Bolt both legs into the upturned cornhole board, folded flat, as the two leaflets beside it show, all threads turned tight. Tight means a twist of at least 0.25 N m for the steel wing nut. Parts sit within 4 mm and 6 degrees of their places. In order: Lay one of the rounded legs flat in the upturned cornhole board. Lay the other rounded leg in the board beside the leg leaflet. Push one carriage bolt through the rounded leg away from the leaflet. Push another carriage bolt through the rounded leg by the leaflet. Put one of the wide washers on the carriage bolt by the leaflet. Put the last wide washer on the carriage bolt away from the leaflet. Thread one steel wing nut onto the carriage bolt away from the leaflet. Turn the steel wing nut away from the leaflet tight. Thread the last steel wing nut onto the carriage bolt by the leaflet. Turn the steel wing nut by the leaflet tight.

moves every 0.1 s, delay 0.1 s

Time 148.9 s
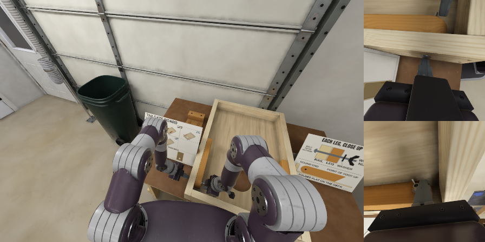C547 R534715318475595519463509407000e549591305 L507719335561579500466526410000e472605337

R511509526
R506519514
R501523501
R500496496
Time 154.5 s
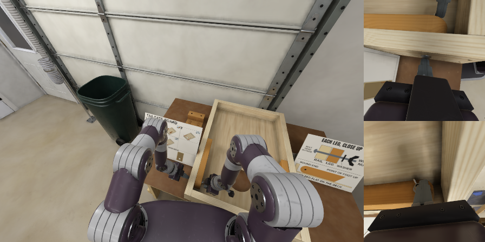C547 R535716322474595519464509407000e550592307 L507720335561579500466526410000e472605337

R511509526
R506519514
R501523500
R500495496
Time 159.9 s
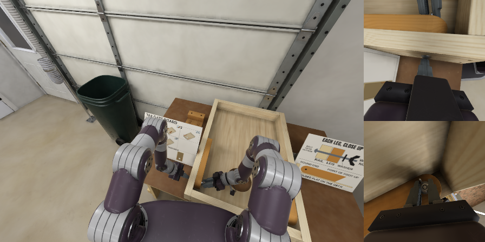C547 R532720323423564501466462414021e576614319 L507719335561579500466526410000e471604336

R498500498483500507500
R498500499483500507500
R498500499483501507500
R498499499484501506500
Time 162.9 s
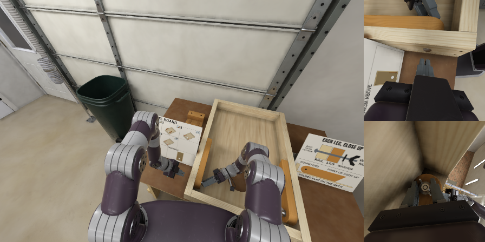C547 R531720322412538471480416449032e576631323 L497707336561579500466526410016e462592335

R505499497 L484459499
R509498496 L486458499499501500515
R513494495 L488463499
R516487494 L490470499500500499505
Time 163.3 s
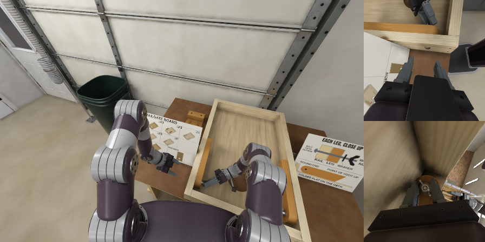C547 R535718321412538471480416449032e579630322 L491689335560580500466526410055e455575329

R515475495 L493479500500500499500
R512463497500500500504 L496487499
R512458499 L498494499
R515457501500500501511
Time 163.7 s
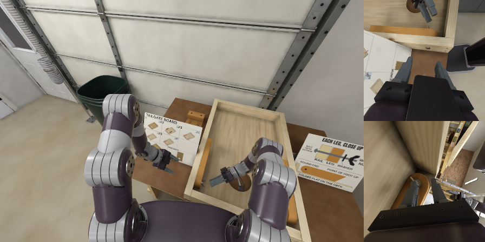C547 R541704320412539472479416449036e584616320 L489683336561579500466526410060e453569326

R518457503
R521459505499499501513
R520463506
R518469506
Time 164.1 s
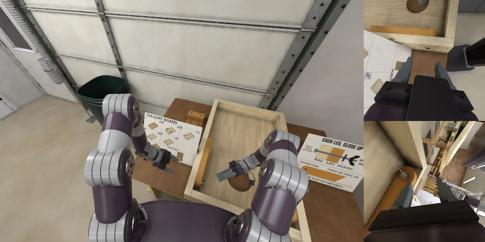C547 R550687322412538472479416450060e588601317 L489683336561579500466526410060e453569327

R513478504
R508486502
R503493500
hold
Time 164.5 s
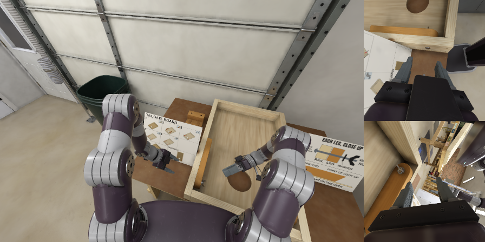C547 R554681323412538472480416450060e590597316 L489683336561579500466526410060e453569327

hold
hold
hold
hold
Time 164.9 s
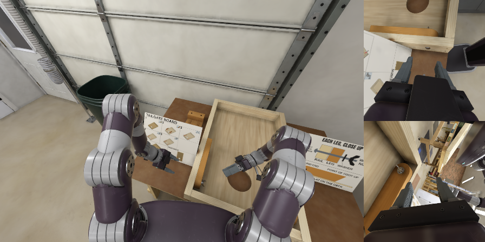C547 R554681323412538472480416450060e590597315 L489683336561579500466526410060e453569326

R499499499
hold
hold
hold
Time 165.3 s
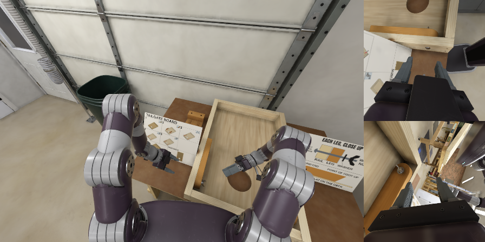C547 R554681323412537471480416450060e590597316 L489683336561579500466526410060e453569326

done
